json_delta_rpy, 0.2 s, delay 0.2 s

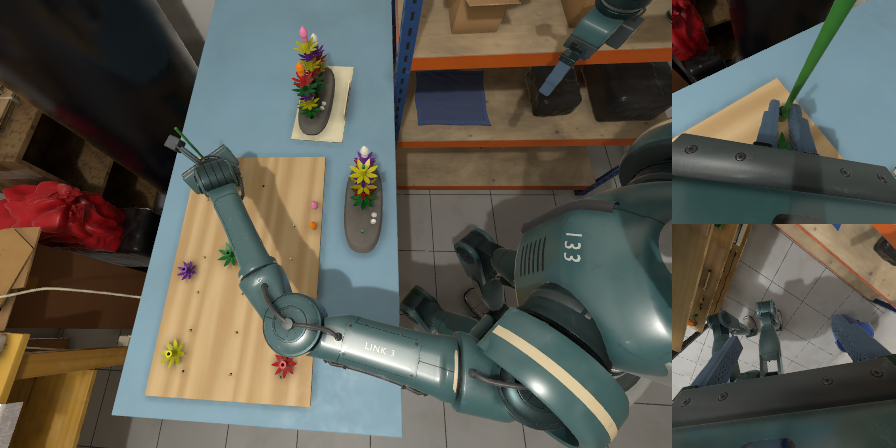R 307 -282 200, 0 0 -100, 0 -100 0, 110. L 763 343 74, 76 -2 -64, -4 -100 -1, 13. Base. Camera 234 335 681, 30 -17 -94, -68 -73 -9

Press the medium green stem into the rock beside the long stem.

{"left": {"position": {"x": -35.7, "y": -10.6, "z": 1.3}, "rotation": {"roll": -0.2, "pitch": 0.2, "yaw": -7.6}, "grip": 0.00}}
